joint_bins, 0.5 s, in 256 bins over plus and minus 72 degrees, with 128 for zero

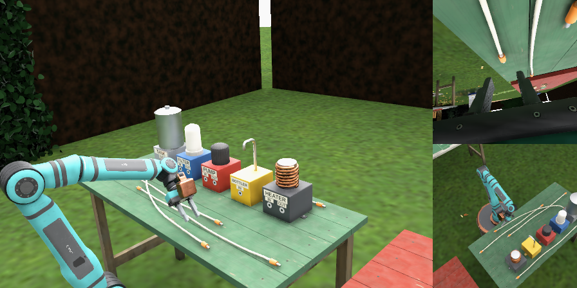R joints 13 -24 132 -48 78 105, 350 -235 98, -18 -71 -68, 97 -25 0, 40. Camera -645 -1195 882, 73 59 -33, 61 -79 -7

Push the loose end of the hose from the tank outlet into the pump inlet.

128 128 128 128 128 128 94
